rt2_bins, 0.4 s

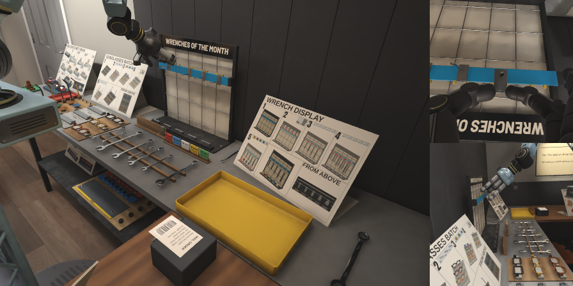R 738 -13 1181, 76 -11 -64, 14 99 0, 14, tips 0 -21 158, 30 104 171, 0 16 160, -30 104 171. Camera -171 -827 1437, 75 46 -48, 53 -84 3

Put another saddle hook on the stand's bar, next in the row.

0 152 124 126 128 128 128 255 128 129 127 128 124 130 128 126 126 128 124 130
